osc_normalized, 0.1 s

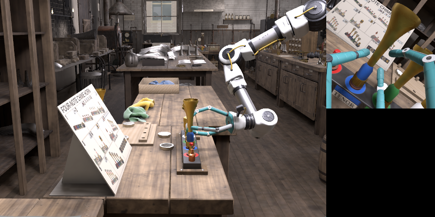R 503 -556 120, 61 -79 0, -79 -61 9, 43, tips 0 -32 200, 22 13 200, -22 12 200. Base. Camera 1691 -31 471, -86 -47 -22, -48 88 -1

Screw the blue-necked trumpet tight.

[-0.053, 0.080, 0.009, 0.000, 0.000, 0.000, 0.40, 0.000, -0.052, 0.001, 0.046, 0.029, 0.002, -0.051, 0.032, 0.002, 0.000, 0.000, 0.000]
